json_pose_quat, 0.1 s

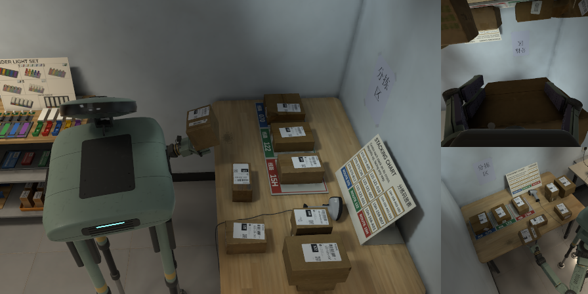R 459 -416 144, -17 -93 34, 99 -14 9, 109. Base. Camera -934 -173 1438, 71 -16 -69, -22 -97 -1
{"arm": {"position": [0.459, -0.416, 0.144], "rotation": [0.555, 0.459, 0.347, -0.601], "gripper": 0.109}, "base": [0.000, 0.000, 0.000]}

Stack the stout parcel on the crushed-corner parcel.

{"arm": {"position": [0.460, -0.416, 0.154], "rotation": [0.557, 0.458, 0.344, -0.601]}}
